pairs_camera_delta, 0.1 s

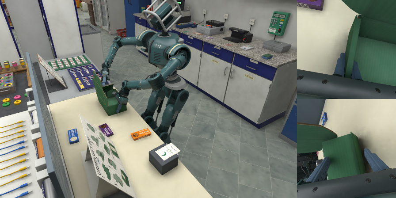R -367 -94 1662, -3 92 -39, -29 37 88, 87. L -230 83 1507, -39 87 30, -47 -47 74, 10. Base. Camera 906, -1 -84 -54

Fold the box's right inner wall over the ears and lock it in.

R: position x=+7 y=+9 z=-11 rotation rx=-1.4 ry=+0.0 rz=-0.8 grip=-13 | L: position x=+0 y=+11 z=+3 rotation rx=-0.1 ry=-0.3 rz=+0.6 grip=-1 | base forward=+0 left=+0 turn_left=+0.0
